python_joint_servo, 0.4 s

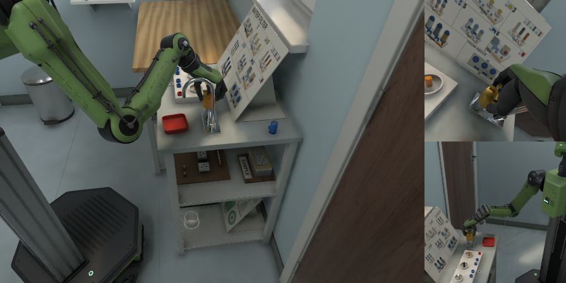R joints 6 27 113 -93 47, 481 -348 91, 0 0 -100, 72 -69 0, 39, tips 16 20 124, 24 75 125, 5 73 125, -10 40 61. Torso joints 699. Base. Camera -195 -845 664, 59 42 -68, 59 -81 1
arm.servo_j([0.112, 0.464, 1.964, -1.620, 0.821])
arm.gripper.move(0.039)
arm.move_thumb(0.016, 0.020, 0.124)
arm.move_index(0.024, 0.075, 0.125)
arm.move_middle(0.005, 0.073, 0.125)
arm.move_ring(-0.010, 0.040, 0.061)
torso.move(0.699)
base.move(0.000, 0.000, 0.000)

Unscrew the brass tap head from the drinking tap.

arm.servo_j([0.118, 0.459, 1.959, -1.614, 0.734])
arm.gripper.move(0.024)
arm.move_thumb(0.020, 0.066, 0.103)
arm.move_index(0.021, 0.048, 0.117)
arm.move_middle(0.006, 0.050, 0.116)
arm.move_ring(-0.010, 0.041, 0.057)
